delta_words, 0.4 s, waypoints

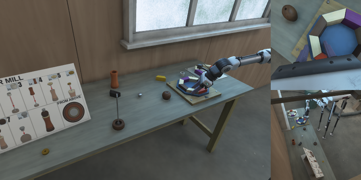R 379 570 843, -50 85 17, 32 0 95, 50. Base. Camera 617, 1 57 82, 100 -2 0

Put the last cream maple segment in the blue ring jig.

R right 10 up 58 near 3 tipaway 2 cw 1 tipright 1 B500500500
